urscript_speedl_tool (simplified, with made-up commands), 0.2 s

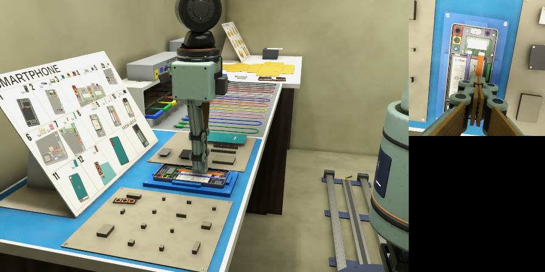R -13 343 744, 0 100 0, 26 0 97, 0. Camera 1181, 0 35 94, 100 1 0

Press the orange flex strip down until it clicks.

speedl(in_tool([0.041, 0.035, -0.062, 0.00, 0.00, 0.00]), a=5)
rq_move(255)
